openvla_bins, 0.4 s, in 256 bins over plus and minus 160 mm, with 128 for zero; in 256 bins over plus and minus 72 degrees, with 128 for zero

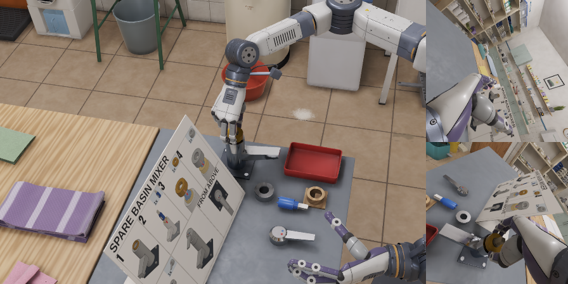R 60 -25 1503, 7 68 73, -42 69 -59, 39, tips 14 20 124, 25 74 126, 6 74 125, -10 43 56, -22 42 51. L 186 183 1018, -78 -52 35, 62 -70 35, 96, tips 15 12 123, 21 -106 124, 4 -106 125, -13 -107 122, -28 -104 102. Camera 1218, -7 -68 -73

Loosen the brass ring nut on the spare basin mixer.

129 128 128 125 104 103 105 127 107 133 129 142 130 128 140 131 128 128 128 128 128 128 128 128 128 128 128 128 255 128 128 128 128 128 128 128 128 128 128 128 128 128 128 128
